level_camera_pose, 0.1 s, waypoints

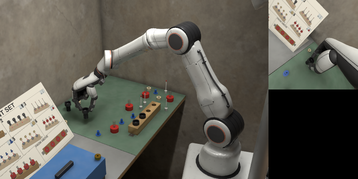R -245 856 1329, -1 100 0, -98 -1 19, 14, tips 21 41 176, 22 91 178, 9 62 91, -14 58 82, -30 59 74. Base. Camera 959, 0 49 87, 100 1 0
R439714582499600500402499519014t500500500i500500500m500500500r500500500l500500500 B500500500

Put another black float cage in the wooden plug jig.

R456710586500600500403500526000t501508498i501491498m500501497r500502497l500500499 B501500500
